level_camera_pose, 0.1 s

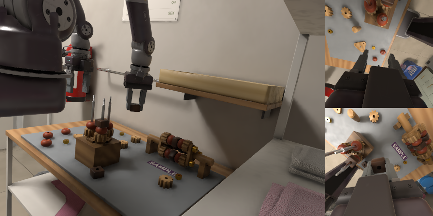R -81 159 790, -3 99 13, 95 -1 32, 36. L -313 135 843, 1 100 -1, -55 0 -84, 59. Base. Camera 405, 3 19 98, 99 -14 0
R480540447497599513595499532036 L422534461501600499445500416059 B500500500

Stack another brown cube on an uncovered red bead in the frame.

R468530448492599512586500551033 L409542469500600499449499414059
